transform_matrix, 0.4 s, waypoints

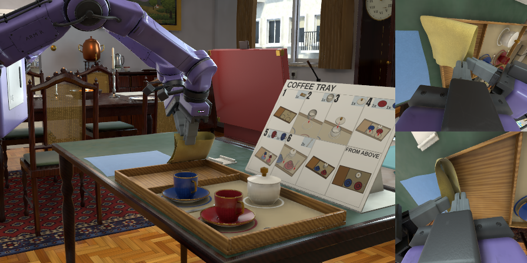R 587 -56 106, -7 30 -95, 22 -93 -31, 2. L 578 -16 119, 12 -52 -85, 19 -82 53, 2. Base. Camera 376 -1289 342, 18 97 -17, 98 -19 0
right matrix: 0.974 0.216 -0.066 0.587 0.226 -0.927 0.300 -0.056 0.004 -0.307 -0.952 0.106; gripper: 0.002
left matrix: 0.975 0.190 0.116 0.578 0.223 -0.825 -0.520 -0.016 -0.002 0.532 -0.846 0.119; gripper: 0.002
base: 0.000 0.000 0.000

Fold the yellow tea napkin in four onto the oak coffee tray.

right matrix: 0.988 0.146 -0.043 0.598 0.152 -0.941 0.301 -0.101 0.004 -0.304 -0.953 0.064; gripper: 0.004
left matrix: 0.988 0.128 0.085 0.588 0.153 -0.836 -0.528 -0.060 0.004 0.534 -0.845 0.091; gripper: 0.004
base: 0.000 0.000 -0.001
